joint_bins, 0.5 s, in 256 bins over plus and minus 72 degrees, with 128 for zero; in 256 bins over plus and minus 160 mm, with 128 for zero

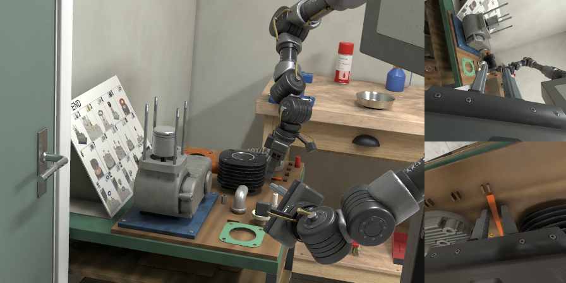R joints 16 64 -84 116 -16 -59 -48, 237 -392 827, 22 -14 -97, 54 84 0, 25. L joints 55 45 -98 64 5 67 -68, 537 226 1031, 1 -100 -9, -53 -8 84, 30. Torso joints 932. Base. Camera 1110 1360 1542, -35 -89 -31, -94 34 8

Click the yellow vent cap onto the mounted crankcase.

130 131 130 135 118 125 137 74 128 128 128 128 128 128 128 69 128 128 128 128
